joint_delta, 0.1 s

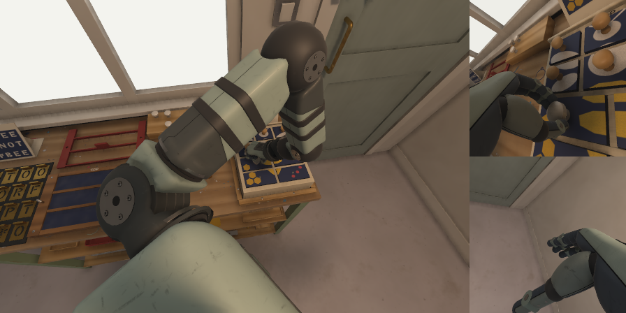R joints 153 -12 -61 124 -57 -9 -17, 429 -358 359, 0 0 -100, 100 0 0, 81, tips 13 -10 103, 18 89 104, 3 90 105, -11 90 102. L joints 119 -3 18 111 51 -18 100, 408 262 103, 0 0 -100, 17 -99 0, 25, tips 13 -20 105, 20 -58 105, 6 -58 105, -8 -34 55. Torso joints 797. Base. Head 47 58. Camera 101 49 715, 36 38 -85, 73 -69 0

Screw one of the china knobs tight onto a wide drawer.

R500500500501500500499500 L518480483573472633414481t503469487i498515495m499514494r500500497 B500500500 E500500
